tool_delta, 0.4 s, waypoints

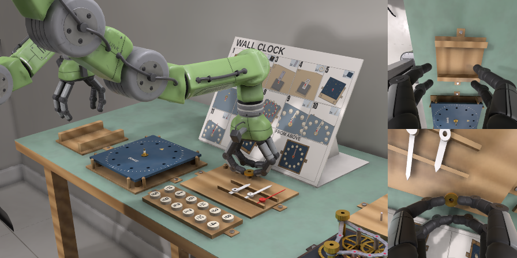R 103 584 1247, 0 100 0, -88 0 48, 18, tips 18 -18 130, 18 15 130, -18 7 126, -18 -7 126. L -340 494 1521, 0 100 0, 76 0 65, 80, tips 18 48 147, 18 -48 147, -18 -48 146, -18 48 146. Base. Camera 588, -2 35 94, 100 6 0

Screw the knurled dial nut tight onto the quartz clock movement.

R501504465500500460485t500507496i500489495m500498499r500502499 L500500500500500500501t500500500i500500500m500500500r500500500 B500500500
